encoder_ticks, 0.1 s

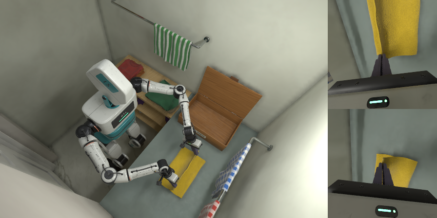R joints 89 21 -92 74 68 -72 -32, 654 -104 919, 44 0 -90, -90 0 -44, 4. L joints 90 31 -95 79 71 -68 -37, 654 175 917, 43 0 -90, -90 -1 -43, 3. Torso joints 351. Base. Camera 683 -370 2303, -27 43 -86, 80 60 5
3055,2283,999,2889,2820,1226,1679,4,3076,2399,963,2943,2858,1270,1626,3,351,0,0,2048

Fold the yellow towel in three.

3033,2265,991,2846,2788,1266,1671,6,3053,2375,959,2895,2832,1307,1616,0,352,0,0,2048
